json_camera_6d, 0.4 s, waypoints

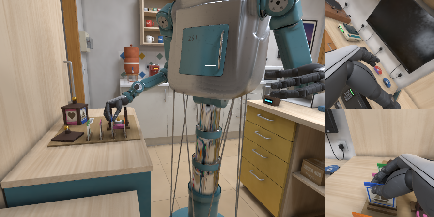R -237 47 911, 3 85 -53, -99 -6 -14, 0, tips 15 41 125, 24 53 125, 7 54 125. L 254 -63 445, -91 4 40, 36 -39 85, 96, tips 15 12 123, 21 -106 124, 4 -106 125. Base. Camera 375, 1 -97 -25
{"right": {"position": [-0.237, 0.047, 0.911], "rotation": [0.150, -0.527, -0.837, -0.988, -0.057, -0.141], "gripper": 0.000, "thumb": [0.015, 0.041, 0.125], "index": [0.024, 0.053, 0.125], "middle": [0.007, 0.054, 0.125]}, "left": {"position": [0.254, -0.063, 0.445], "rotation": [-0.193, -0.921, -0.338, 0.358, -0.387, 0.850], "gripper": 0.096, "thumb": [0.015, 0.012, 0.123], "index": [0.021, -0.106, 0.124], "middle": [0.004, -0.106, 0.125]}, "base": [0.000, 0.000, 0.000]}

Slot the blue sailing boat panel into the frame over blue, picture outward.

{"right": {"position": [-0.236, -0.042, 0.898], "rotation": [0.150, -0.527, -0.837, -0.988, -0.057, -0.140], "gripper": 0.001, "thumb": [0.023, 0.086, 0.095], "index": [0.018, 0.031, 0.113], "middle": [0.004, 0.032, 0.111]}, "left": {"position": [0.254, -0.063, 0.445], "rotation": [-0.193, -0.921, -0.338, 0.358, -0.387, 0.850], "gripper": 0.096, "thumb": [0.015, 0.012, 0.123], "index": [0.021, -0.106, 0.124], "middle": [0.004, -0.106, 0.125]}, "base": [0.000, 0.000, 0.000]}
